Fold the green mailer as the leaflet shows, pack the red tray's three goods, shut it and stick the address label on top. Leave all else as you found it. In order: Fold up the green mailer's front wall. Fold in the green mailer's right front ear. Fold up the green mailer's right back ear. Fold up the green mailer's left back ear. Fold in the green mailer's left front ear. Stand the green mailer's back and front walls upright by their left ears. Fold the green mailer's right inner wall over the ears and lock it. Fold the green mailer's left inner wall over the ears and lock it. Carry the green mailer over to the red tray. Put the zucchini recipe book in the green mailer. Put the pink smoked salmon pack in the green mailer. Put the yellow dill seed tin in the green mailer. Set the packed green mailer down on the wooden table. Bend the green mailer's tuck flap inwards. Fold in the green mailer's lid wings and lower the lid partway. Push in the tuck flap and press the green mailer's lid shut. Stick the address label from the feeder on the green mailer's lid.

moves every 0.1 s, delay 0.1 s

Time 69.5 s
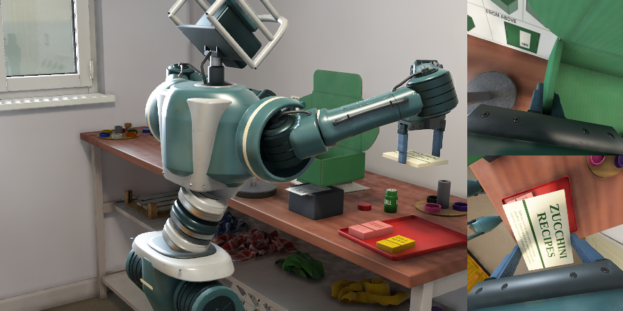C513 R613589638501600501590499544095e598540565 L546613727543586528555500417009e458553748

R454500517500493500500e498489514
R462501538500496500500e501488537
R466501549499497501500e500489550
R468500550500498501500e497491552
R468500549500498501500e494493551
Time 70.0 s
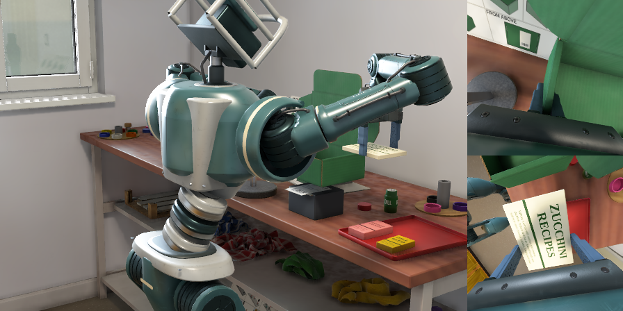C513 R590588650500600500585500553095e596534575 L546613728543586528555500417009e458553748

R469500549501498500500e490495551
R471501549501498500500e487497550
R472501548e484499550
R473502548e481502549
R475506546e479506546
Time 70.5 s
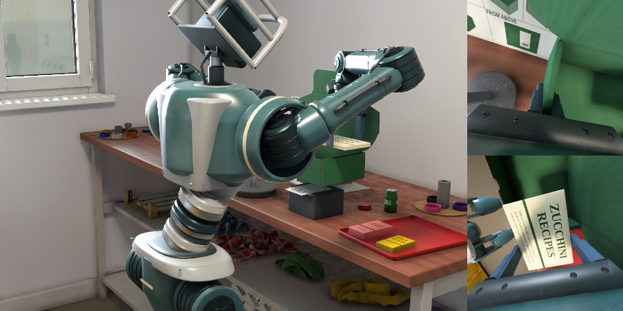C513 R573588677500600500583500556095e590531604 L546613727543586528555500417009e458553748

R483523533e487512533
R491540517e497518520
R497550506e504522511
R499549502e505522508
R495532508
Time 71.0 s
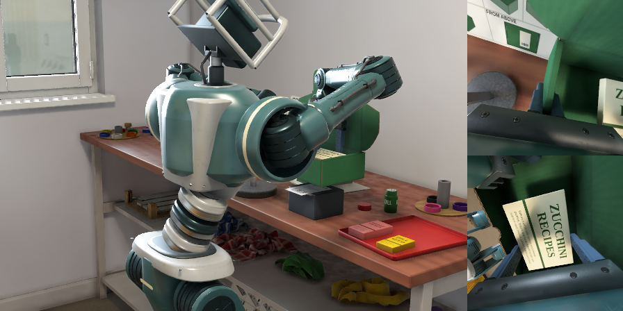C513 R564604692500600500583500556095e584539620 L546613727543586528555500417009e458553748

R491514513
R493505510
R498504503
hold
hold
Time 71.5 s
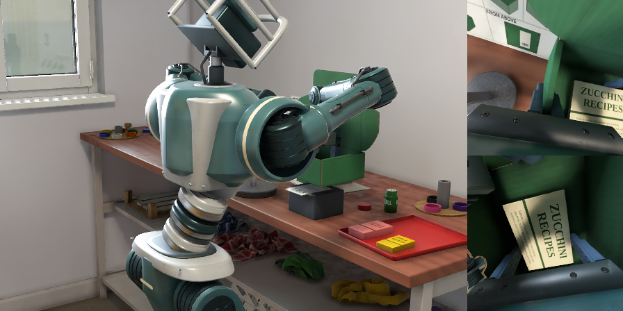C513 R562614696500600500583500556095e583545625 L546613727543586528555500417009e458553748

R500500500
hold
R500500500500500500513
R500499500
R500494500
R500475499
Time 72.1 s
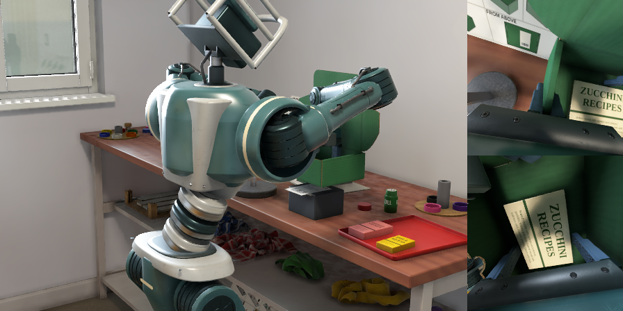C513 R562614696500600500583500556103e583545625 L546613727543586528555500417009e458553748

R501456497e496478493
R503449490e498474487
R506453481e503476479
R515467468e512481467
R523482457e519488457
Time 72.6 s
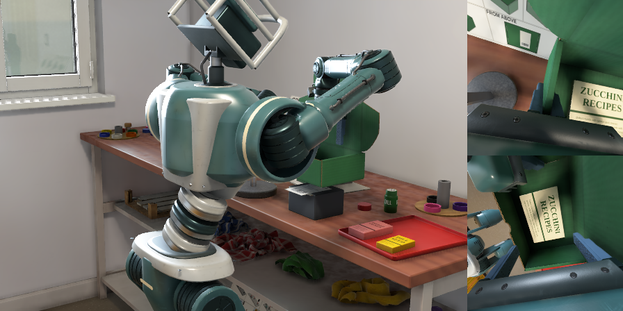C513 R563593691500600501583500555108e583534618 L546613728543586528555500417009e458553748

R528492452e522496451
R528499452499501500497e519500452
R523507462499511500500
R516515474499523500497
R511520482499529500500
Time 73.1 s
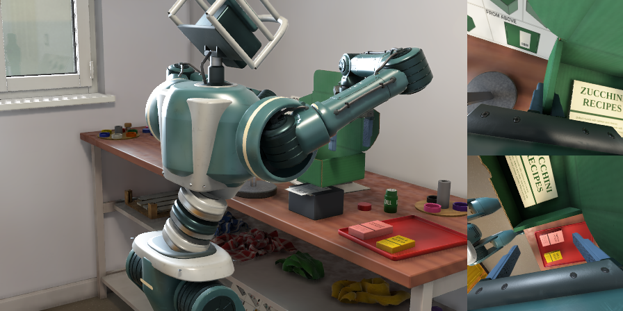C513 R578590667500600501589500545102e593532594 L546613727543586528555500417009e458553748

R509522486499531500497e503502487
R508522487499531500500e502501489
R508522487500531500497e503502490
R508522488500531500500e503502490
R508522488500531500497
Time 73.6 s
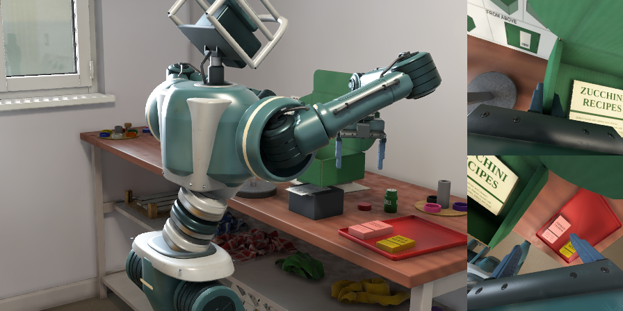C513 R583602659500600500599500488096e595533586 L546613728543586528555500417009e458553748

R508521488499530499500
R507520488499530500497
R507520488500529500500
R508520488500528500497e501502493
R507519489500528500500
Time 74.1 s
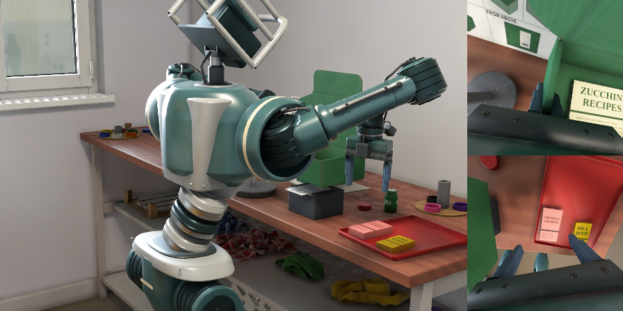C513 R587614653500600500577500436087e597536582 L546613727543586528555500417009e458553748

R506517490500526500497
R504511493500516500500
R502504497500506500497
R500500500
R500500501499499500497
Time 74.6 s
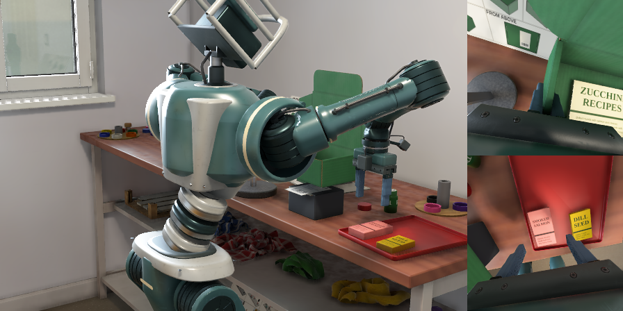C513 R590620649500600501554501416081e598537579 L546613727543586528555500417009e458553748

hold
R500500500500500500497
hold
R500499500500500499497
hold
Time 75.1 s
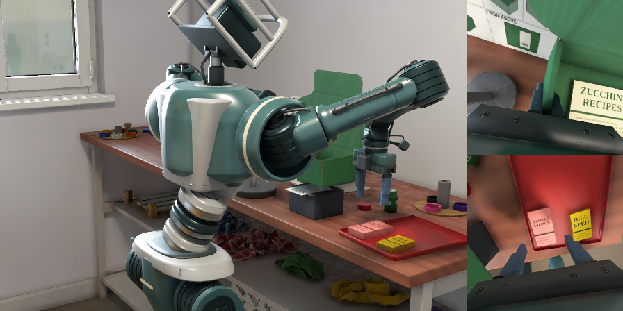C513 R590620649500600500554500416072e598537580 L546613727543586528555500417009e458553748

R499501500
R496513498
R493529495
R492538495
R494538496e508525504
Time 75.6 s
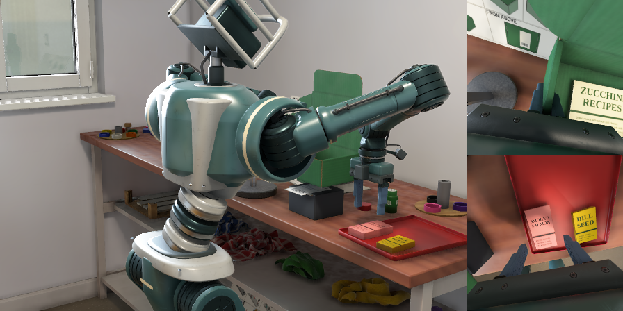C513 R588628648500600499554499416072e598539581 L546613727543586528555500417009e458553748

R497525498501500500497
R499509499
R499501500500500500500
hold
R500500500
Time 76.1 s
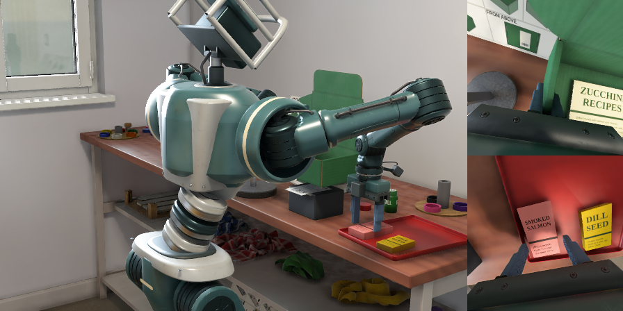C513 R587637647500600500554500416069e601547583 L546613727543586528555500417009e458553748

hold
hold
R500509500
R500516500500500500497e503512503
R500512501e503512502
R499504502
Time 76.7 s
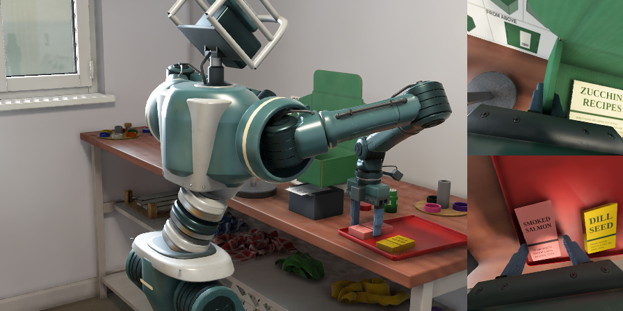C513 R587640647500600500554500416069e601549583 L546613727543586528555500417009e458553748

hold
hold
R500499500500500500497
hold
R500500500500500500497
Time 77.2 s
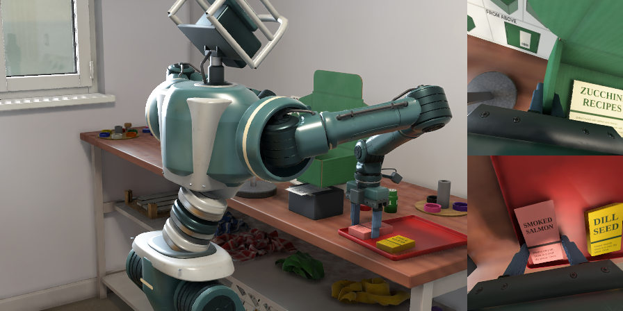C513 R586642648500600500554500416063e601551584 L546613727543586528555500417009e458553748

hold
R500500500500500500497
hold
R500500500500500500497
hold
R500500500500500500497
R500496500
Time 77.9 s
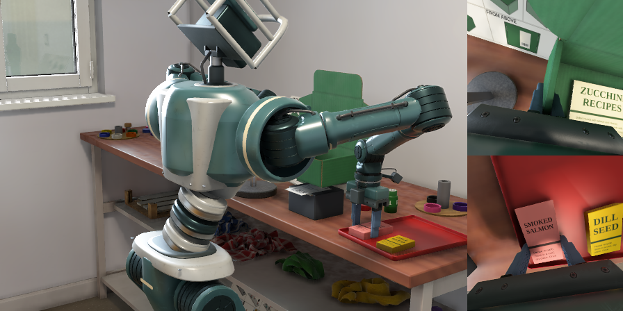C513 R586642648500600500554500416057e601551584 L546613727543586528555500417009e458553748

R500475500500498500500
R500452501500494500500
R500441501500489500500e493473485
R500440500500485500500e491473486
R501442500500483500500e491477487
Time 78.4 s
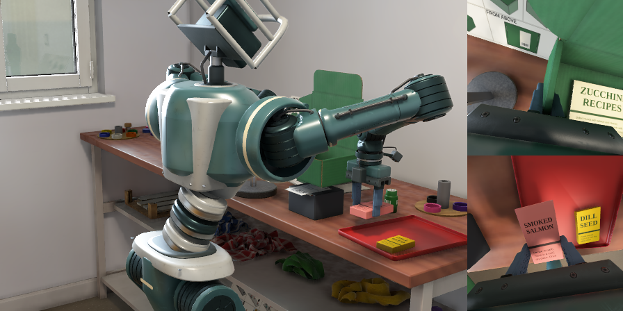C513 R586624648500600500562500421057e600543579 L546613727543586528555500417009e458553748

R501442500500482500500e491480491
R500441501500481500500e491481493
R499445504500480500500e492483498
R496464510500477500500e496491508
R494483516500473500500e499497516
